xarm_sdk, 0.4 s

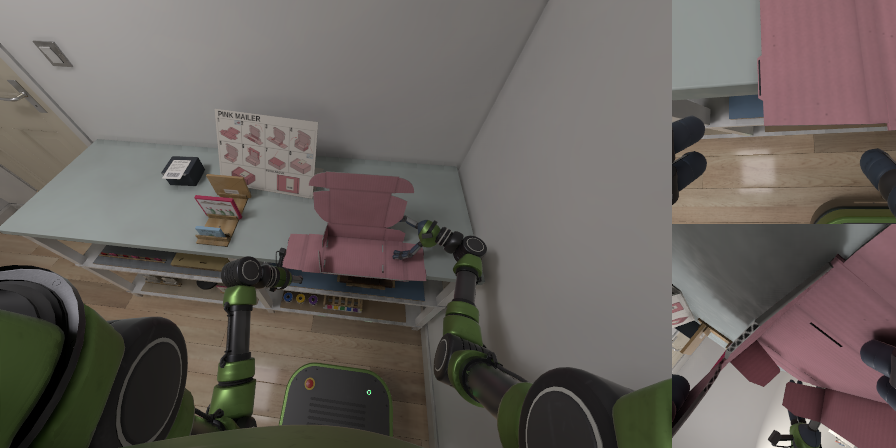R 587 -138 855, 5 87 -49, -73 -30 -61, 107, tips 0 -66 145, 12 53 147, -12 63 147. L 432 227 806, 48 10 -87, -11 -98 -17, 92, tips 0 55 145, 12 -54 147, -12 -54 146. Base. Head 7 54. Camera 102 8 1586, 58 7 -81, 12 -99 0
right.set_servo_cartesian([586.8, -138.1, 855.4, -128.5, 38.7, -29.8])
right.set_gripper_position(724)
right.move_thumb(0.0, -66.2, 145.2)
right.move_index(11.5, 53.1, 147.2)
right.move_middle(-11.5, 63.5, 146.8)
left.set_servo_cartesian([431.8, 227.5, 805.9, -168.7, -27.4, -11.8])
left.set_gripper_position(620)
left.move_thumb(0.0, 54.9, 145.4)
left.move_index(11.5, -54.4, 146.5)
left.move_middle(-11.5, -54.0, 146.5)
base.move(0.0, 0.0, 0.0)
head.move(6.9, 54.3)

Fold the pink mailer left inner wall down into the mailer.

right.set_servo_cartesian([588.2, -135.5, 848.2, -127.3, 38.0, -29.3])
right.set_gripper_position(749)
right.move_thumb(0.0, -65.2, 145.5)
right.move_index(11.5, 62.6, 146.7)
right.move_middle(-11.5, 63.6, 146.8)
left.set_servo_cartesian([460.8, 270.4, 804.7, -163.7, -33.7, -13.5])
left.set_gripper_position(624)
left.move_thumb(0.0, 55.1, 145.4)
left.move_index(11.5, -54.1, 146.6)
left.move_middle(-11.5, -54.3, 146.5)
head.move(6.8, 54.3)
